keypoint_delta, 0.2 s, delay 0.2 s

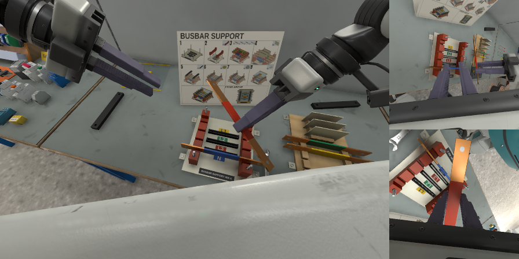R 125 286 192, -49 87 -8, -74 -46 -50, 30. L -102 215 255, 70 71 10, 70 -70 10, 22. Base. Camera 473, 0 85 53, 100 0 0

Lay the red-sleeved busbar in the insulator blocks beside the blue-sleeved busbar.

R413501526443466477487486517 L499500499501501501501501501 B500500500
